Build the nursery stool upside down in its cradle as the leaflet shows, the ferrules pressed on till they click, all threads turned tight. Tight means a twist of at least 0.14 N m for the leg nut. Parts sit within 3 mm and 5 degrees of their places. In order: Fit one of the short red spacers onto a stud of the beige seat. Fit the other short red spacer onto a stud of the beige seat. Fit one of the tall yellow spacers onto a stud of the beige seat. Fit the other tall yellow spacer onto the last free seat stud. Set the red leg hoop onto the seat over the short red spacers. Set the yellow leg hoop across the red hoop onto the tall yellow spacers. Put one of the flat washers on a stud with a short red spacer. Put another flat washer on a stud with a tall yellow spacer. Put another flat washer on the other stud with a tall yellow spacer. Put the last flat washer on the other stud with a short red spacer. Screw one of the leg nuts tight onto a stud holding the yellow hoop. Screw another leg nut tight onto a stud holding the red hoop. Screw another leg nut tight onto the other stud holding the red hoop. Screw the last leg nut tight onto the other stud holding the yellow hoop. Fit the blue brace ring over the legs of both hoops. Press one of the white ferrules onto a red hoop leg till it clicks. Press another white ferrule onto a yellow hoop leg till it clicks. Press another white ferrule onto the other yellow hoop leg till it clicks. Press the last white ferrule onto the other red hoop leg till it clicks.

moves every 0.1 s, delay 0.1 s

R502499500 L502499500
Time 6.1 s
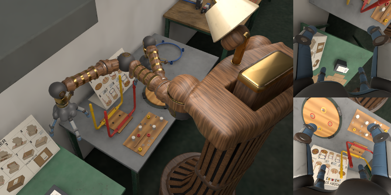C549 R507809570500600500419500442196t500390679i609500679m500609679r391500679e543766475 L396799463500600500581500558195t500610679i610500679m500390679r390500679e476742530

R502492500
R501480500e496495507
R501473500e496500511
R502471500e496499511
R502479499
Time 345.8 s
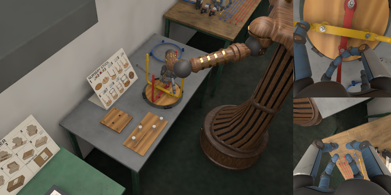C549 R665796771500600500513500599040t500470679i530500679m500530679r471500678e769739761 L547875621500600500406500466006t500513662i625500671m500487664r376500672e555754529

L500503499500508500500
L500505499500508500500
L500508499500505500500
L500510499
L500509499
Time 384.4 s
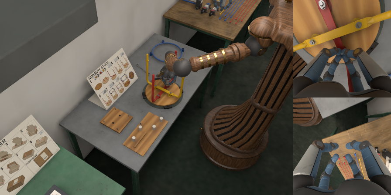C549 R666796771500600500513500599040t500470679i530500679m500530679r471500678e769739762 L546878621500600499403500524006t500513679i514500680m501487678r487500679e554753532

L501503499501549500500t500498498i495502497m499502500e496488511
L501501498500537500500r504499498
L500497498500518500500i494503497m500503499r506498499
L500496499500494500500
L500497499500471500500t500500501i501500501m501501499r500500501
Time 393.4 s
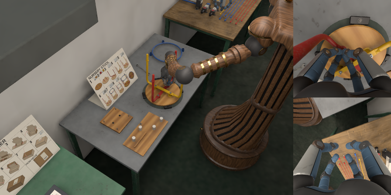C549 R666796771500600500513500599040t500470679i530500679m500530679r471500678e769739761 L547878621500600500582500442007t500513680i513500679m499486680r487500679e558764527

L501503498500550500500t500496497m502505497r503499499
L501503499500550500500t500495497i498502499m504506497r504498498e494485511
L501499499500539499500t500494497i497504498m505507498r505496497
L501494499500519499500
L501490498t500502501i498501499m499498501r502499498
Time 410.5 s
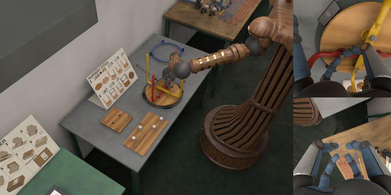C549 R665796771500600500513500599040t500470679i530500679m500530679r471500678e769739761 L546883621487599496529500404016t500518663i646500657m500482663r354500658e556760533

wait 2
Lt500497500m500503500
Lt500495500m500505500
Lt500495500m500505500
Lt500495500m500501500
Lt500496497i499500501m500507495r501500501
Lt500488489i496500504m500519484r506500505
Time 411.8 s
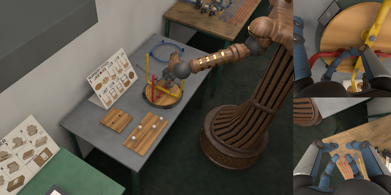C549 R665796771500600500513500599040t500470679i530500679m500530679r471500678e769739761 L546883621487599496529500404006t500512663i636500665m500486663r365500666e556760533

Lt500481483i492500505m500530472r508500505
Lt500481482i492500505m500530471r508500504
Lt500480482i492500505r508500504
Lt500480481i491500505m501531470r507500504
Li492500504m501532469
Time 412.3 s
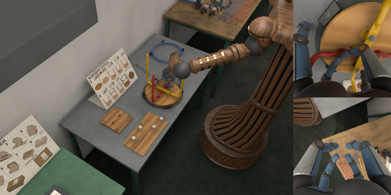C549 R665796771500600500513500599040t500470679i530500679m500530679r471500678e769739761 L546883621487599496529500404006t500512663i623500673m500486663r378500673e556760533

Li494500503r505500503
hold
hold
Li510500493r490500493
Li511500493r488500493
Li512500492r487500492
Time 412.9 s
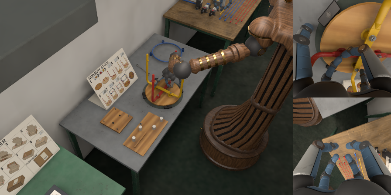C549 R665796771500600500513500599040t500470679i530500679m500530679r471500678e769739761 L546883621487599496529500404006t500512663i621500674m500486663r378500673e556760533

Li514500490r486500491
Li514500490r488500491
hold
hold
hold
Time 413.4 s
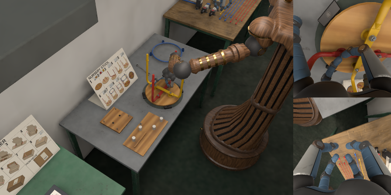C549 R665796771500600500513500599040t500470679i530500679m500530679r471500678e769739761 L546883621487599496529500404006t500512663i639500661m500486663r361500662e556760533

hold
L500500499500503500500
L500500499500507500500
L500500499500509500500
L500500499500509500500
L500500499500509500500e498494503
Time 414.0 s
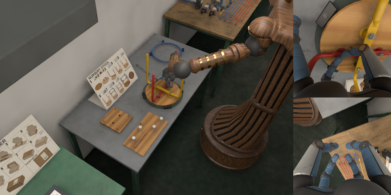C549 R665796771500600500513500599040t500470679i530500679m500530679r471500678e769739761 L547883621487599497520500402006t500512663i640500661m499486663r360500661e556759533

L500500499500509500500
L500500499500509500500
L499500499500510500500
L499500499500510500500
L499501499500509501500
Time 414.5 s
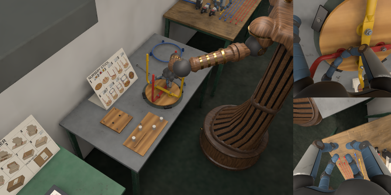C549 R666796771500600500513500599040t500470679i530500679m500530679r471500678e769739761 L547883621487599500504500400007t500512663i640500661m497486664r360500661e555756533

L499501499500509501500
L499501499500509500500
L498501499500506500500
hold
L498501499500501500500
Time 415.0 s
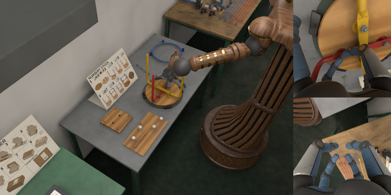C549 R666796771500600500513500599040t500470679i530500679m500530679r471500678e769739762 L547883621486599502489500401007t500513663i640500661m495486664r360500661e555755533

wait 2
Lt500484486m504526477
Lt500494495m502510493
Lt500501500m500499500
Lt500501500
Lt500502500m499497500
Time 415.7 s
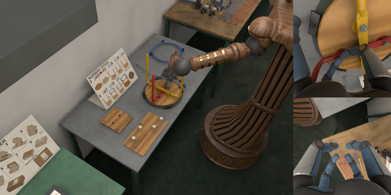C549 R666796771500600500513500599040t500470679i530500679m500530679r471500678e769739762 L547883621486599502488500401008t500513663i640500661m496486663r360500661e555755533

L500500499t500503500m500497500
Lt500504500m500496500
hold
Li503500499m502499500r497500499
Li501500500m503500500r496500498
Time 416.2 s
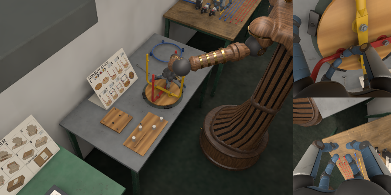C549 R665796771500600500513500599040t500470679i530500679m500530679r471500678e769739761 L546883621486599502488500401017t500518663i640500660m495481664r360500661e555755533

Li501500500m504501500r496500498
Li503500498r497500498
Li503500498r497500498
L500497499
L500495499r497501497
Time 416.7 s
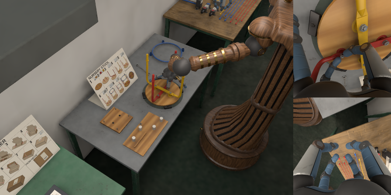C549 R665796771500600500513500599040t500470679i530500679m500530679r471500678e769739761 L547883621486599502488500401017t500518663i645500658m499482664r356500659e555755533

L500492499500500497500e498492502
L500490499500500495500r499500499
L499488499499500494500i501500500r498500498
L499487499499500493500m500500499
L500488500500500493500r497500497
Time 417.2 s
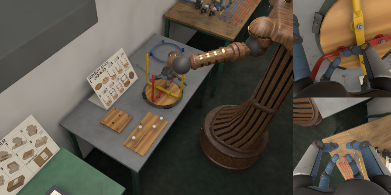C549 R665796771500600500513500599040t500470679i530500679m500530679r471500678e769739761 L546878621493600501488500401017t500518663i646500657m500482664r356500660e554751533

L500491499500500494500
hold
L500498499
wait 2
Lt500503500m500497500
hold
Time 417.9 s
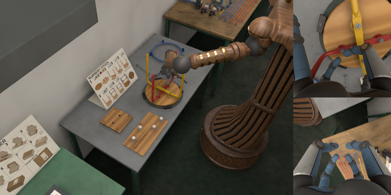C549 R665796771500600500513500599040t500470679i530500679m500530679r471500678e769739761 L546875621500600500488500401016t500518663i646500657m500482663r357500660e554749532

hold
hold
L500498499
L500491499e499494502
L500484498e498487502
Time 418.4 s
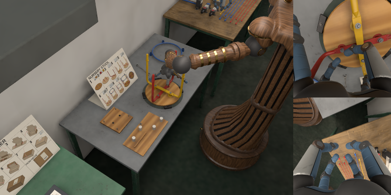C549 R665796771500600500513500599040t500470679i530500679m500530679r471500678e769739761 L546873621500600500488500401022t500521663i646500658m500479663r357500660e554747532

L499480497e499487498
L498480495e500489496
L495480494
L495480494500499500500
L495480493
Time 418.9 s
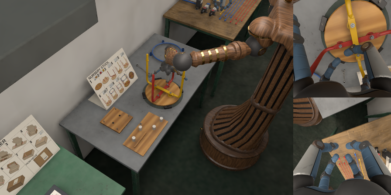C549 R665796771500600500513500599040t500470679i530500679m500530679r471500678e769739761 L545863619500600501489501401022t500521663i646500658m500479663r357500660e554741529

L494480491
L493478491500499499500
Re498500501 L492476490e502483493
L490472487500499500500
L488466486
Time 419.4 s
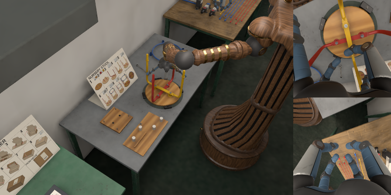C549 R665796771500600500513500599040t500470679i530500679m500530679r471500678e769739761 L541851614500600500490500400022t500521663i646500658m500479663r357500660e555733523

L486461483500498500500
L484456481e508474485
L483454480500498499500e509471486
L483454480500498499500e510473486
L483455480499498500500e510476488
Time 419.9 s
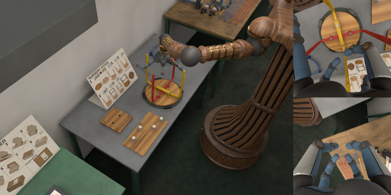C549 R665796771500600500513500599040t500470679i530500679m500530679r471500678e769739761 L532827605500600501494501400022t500521663i646500658m500479663r357500660e560718513

L482455480500498500500e511477488
L482456477e512479487
L481458474500499500500e512482486
L481464468e513486484
L480470463499501500500e513490483
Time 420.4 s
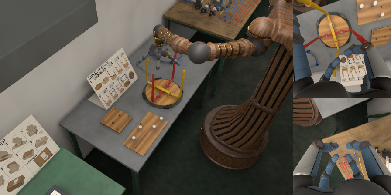C549 R665796771500600500513500599040t500470679i530500679m500530679r471500678e769739761 L521803592500600501496501400022t500521663i646500658m500479663r357500660e568704504

L480480457500503500500e513495482
L481490453500504499500e513501480
L483502451500505500500e512508479
L485512451499506500500e510514480
L488519453499507500500e509515482
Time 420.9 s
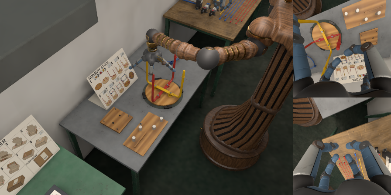C549 R665796771500600500513500599040t500470679i530500679m500530679r471500678e769739761 L511798568501600501489501401022t500521663i646500658m500479663r357500660e577702491

L489523455500507501500e509518482
L490527457500507501500e508519484
L491530458500508501500e507520486
L491532461499508501500
L491535463499509500500
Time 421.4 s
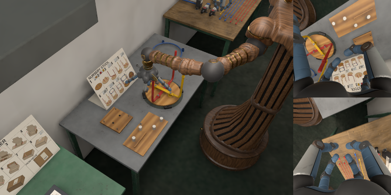C549 R665795771500600500513500599040t500470679i530500679m500530679r471500678e769739761 L505813543501600501474501403022t500521663i646500658m500479663r357500660e582712480

L490538468500510500500e501526494
L491542472500511501500e499526497
L491545479499511501500e496529501
L492548485499512501500e494533504
Re497501501 L492549492499512501500e491533508
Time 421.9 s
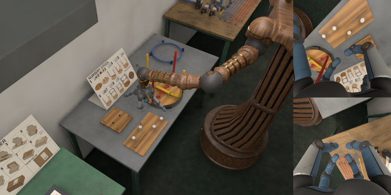C549 R665795771500600500513500599040t500470679i530500679m500530679r471500678e769739762 L499836528502600501454501411022t500521663i646500658m500479663r357500660e583728477

L493550498500512501500e489534512
L493550502500513502500e489533514
L494550504499513502500e490534516
L494550504499512501500e491535518
L495548505500511501500e491533519
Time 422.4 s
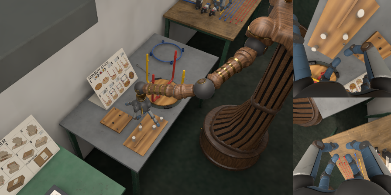C549 R665795771500600500513500599040t500470679i530500679m500530679r471500678e769739762 L495865527502600500434501425022t500521663i646500658m500479663r357500660e578747483

L496539504500508501500e494526516
L498528503500505502500e495519512
L500514502
L501503500
hold
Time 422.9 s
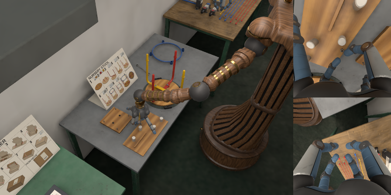C549 R665795771500600500513500599040t500470679i530500679m500530679r471500678e769739762 L493881528501600500426501433022t500521663i646500658m500479663r357500660e575759490

hold
hold
hold
L501498501
L501498502
hold
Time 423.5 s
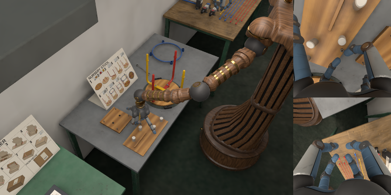C549 R665796771500600500513500599040t500470679i530500679m500530679r471500678e769739762 L493881528500600500426500433022t500521663i646500658m500479663r357500660e576759489

L501499500
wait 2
L501506500
L501513500
L501516500
L501514499
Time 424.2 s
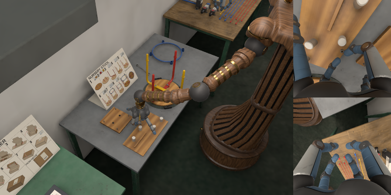C549 R665795771500600500513500599040t500470679i530500679m500530679r471500678e769739762 L493884529500600500426501433022t500521663i646500658m500479663r357500660e575762491

L501511500
L501507500
L501503500
hold
hold
